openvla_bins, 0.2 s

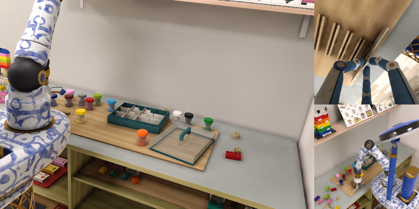R -529 48 1331, -9 93 35, -36 30 -89, 14, tips 0 -15 146, 13 8 146, -13 7 146. Base. Camera 625, 10 -93 -36

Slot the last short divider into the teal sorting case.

128 128 128 128 128 128 13 128 129 128 127 128 128 129 127 128 128 128 128
